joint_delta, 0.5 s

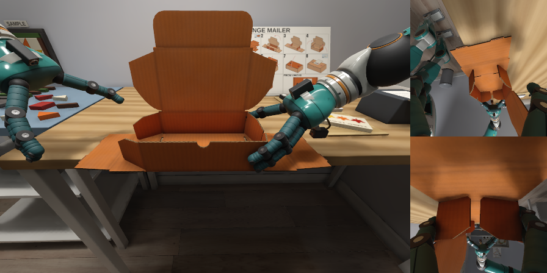R joints 92 71 -101 106 -24 24 -5, 457 -93 834, 4 79 -61, -100 2 -5, 126, tips 0 -77 144, 12 72 147, -12 72 146. L joints 90 85 -90 105 -44 51 -2, 445 220 876, -6 -62 -78, 96 -25 12, 126, tips 0 89 136, 12 -88 138, -12 -88 138. Torso joints 440. Base. Head 0 32. Camera 193 0 1000, 85 0 -53, 0 -100 0

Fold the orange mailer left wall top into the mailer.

R496500497503498489500491t500520507i500483505m500483505 L398451523457634411491500t500500500i500500500m500500499 B500500500
